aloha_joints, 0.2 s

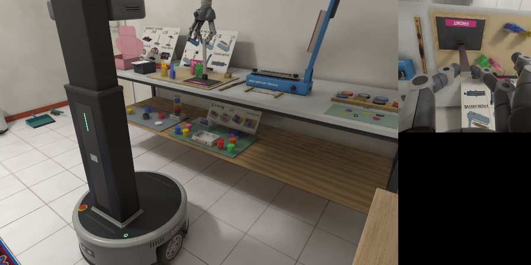R joints 23 44 15 102 -21 41 -99, 603 -81 1029, 1 7 -100, 7 99 7, 13, tips 0 -19 175, 30 95 176, 0 18 177, -30 96 176. Torso joints 960. Base. Camera -727 -964 1211, 74 52 -43, 57 -82 -2
[0.397, 0.762, 0.269, 1.788, -0.375, 0.719, -1.731, 0.09, 0.000, -0.019, 0.175, 0.030, 0.095, 0.176, 0.000, 0.018, 0.177, -0.030, 0.096, 0.176, 0.960, 0.000, 0.000, 0.000]

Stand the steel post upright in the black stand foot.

[0.395, 0.778, 0.266, 1.785, -0.375, 0.704, -1.725, 0.00, 0.000, 0.001, 0.166, 0.030, 0.094, 0.176, 0.000, -0.013, 0.162, -0.030, 0.095, 0.176, 0.960, 0.000, 0.000, 0.000]
